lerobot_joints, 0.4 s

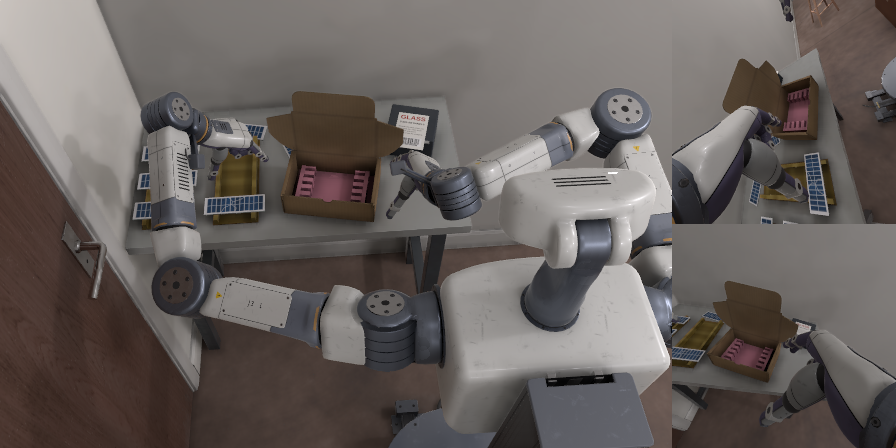R joints 100 0 -87 116 51 -95 137, 419 169 1049, 17 47 -87, 97 -23 6, 96, tips 15 -12 123, 24 105 124, 6 106 125, -10 40 67, -21 39 60. L joints 66 72 -44 74 109 -94 -67, 520 486 1026, 6 4 -100, -35 94 1, 72, tips 15 12 123, 16 -105 124, 6 -44 74, -10 -40 66, -21 -39 60. Torso joints 652. Base. Camera -336 289 2049, 56 0 -83, -5 -100 -4
{"right_j1.pos": 99.7, "right_j2.pos": 0.3, "right_j3.pos": -87.2, "right_j4.pos": 116.4, "right_j5.pos": 51.1, "right_j6.pos": -94.7, "right_j7.pos": 137.2, "right_grip.pos": 100, "right_thumb_x.pos": 15.1, "right_thumb_y.pos": -12.3, "right_thumb_z.pos": 123.0, "right_index_x.pos": 23.7, "right_index_y.pos": 105.4, "right_index_z.pos": 124.3, "right_middle_x.pos": 6.1, "right_middle_y.pos": 106.3, "right_middle_z.pos": 125.3, "right_ring_x.pos": -10.0, "right_ring_y.pos": 40.1, "right_ring_z.pos": 66.6, "right_little_x.pos": -21.1, "right_little_y.pos": 38.7, "right_little_z.pos": 59.5, "left_j1.pos": 66.1, "left_j2.pos": 71.9, "left_j3.pos": -43.6, "left_j4.pos": 73.8, "left_j5.pos": 109.2, "left_j6.pos": -93.7, "left_j7.pos": -67.3, "left_grip.pos": 75, "left_thumb_x.pos": 15.1, "left_thumb_y.pos": 12.3, "left_thumb_z.pos": 123.0, "left_index_x.pos": 15.6, "left_index_y.pos": -105.5, "left_index_z.pos": 123.8, "left_middle_x.pos": 5.9, "left_middle_y.pos": -43.7, "left_middle_z.pos": 74.4, "left_ring_x.pos": -10.0, "left_ring_y.pos": -39.8, "left_ring_z.pos": 66.2, "left_little_x.pos": -21.0, "left_little_y.pos": -39.3, "left_little_z.pos": 59.9, "t1.pos": 651.8, "forward.pos": 0.0, "left.pos": 0.0, "turn_left.pos": 0.0}

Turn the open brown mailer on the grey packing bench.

{"right_j1.pos": 99.8, "right_j2.pos": -0.1, "right_j3.pos": -87.1, "right_j4.pos": 116.5, "right_j5.pos": 51.1, "right_j6.pos": -95.1, "right_j7.pos": 137.5, "right_grip.pos": 100, "right_thumb_x.pos": 14.9, "right_thumb_y.pos": -12.0, "right_thumb_z.pos": 123.1, "right_index_x.pos": 23.1, "right_index_y.pos": 105.6, "right_index_z.pos": 124.3, "right_middle_x.pos": 5.9, "right_middle_y.pos": 106.3, "right_middle_z.pos": 125.3, "right_ring_x.pos": -10.0, "right_ring_y.pos": 40.2, "right_ring_z.pos": 66.4, "right_little_x.pos": -20.8, "right_little_y.pos": 38.7, "right_little_z.pos": 59.5, "left_j1.pos": 65.8, "left_j2.pos": 72.4, "left_j3.pos": -43.5, "left_j4.pos": 74.2, "left_j5.pos": 109.6, "left_j6.pos": -93.5, "left_j7.pos": -67.4, "left_grip.pos": 75, "left_thumb_x.pos": 15.0, "left_thumb_y.pos": 11.9, "left_thumb_z.pos": 123.1, "left_index_x.pos": 15.8, "left_index_y.pos": -105.6, "left_index_z.pos": 124.2, "left_middle_x.pos": 5.9, "left_middle_y.pos": -43.7, "left_middle_z.pos": 74.3, "left_ring_x.pos": -10.0, "left_ring_y.pos": -39.9, "left_ring_z.pos": 66.0, "left_little_x.pos": -20.7, "left_little_y.pos": -39.3, "left_little_z.pos": 59.9, "t1.pos": 651.8, "forward.pos": 79.6, "left.pos": 0.2, "turn_left.pos": 0.0}
